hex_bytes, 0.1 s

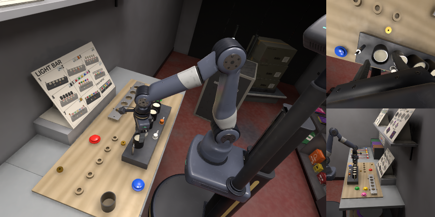R 0 656 585, 1 100 1, -32 0 95, 65. Base. Camera 795, 11 63 77, 99 -17 0

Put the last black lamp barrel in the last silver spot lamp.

8577867877FA7FF7F3578800800800
